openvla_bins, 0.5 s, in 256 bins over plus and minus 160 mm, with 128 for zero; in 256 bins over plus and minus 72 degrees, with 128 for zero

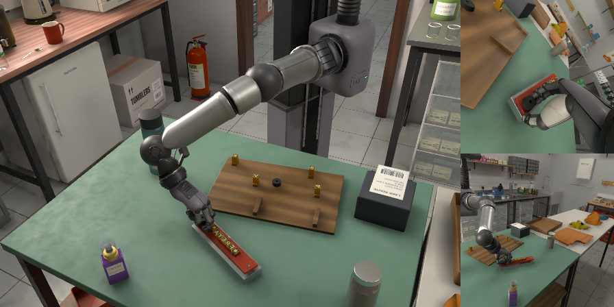R -73 160 978, 5 81 59, 80 32 -51, 31, tips 13 17 104, 20 61 106, 4 61 106, -9 34 55. Base. Camera 749, -5 -80 -59

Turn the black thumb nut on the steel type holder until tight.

128 128 128 128 128 128 101 128 128 128 128 128 128 129 128 128 128 128 128 128 128 128
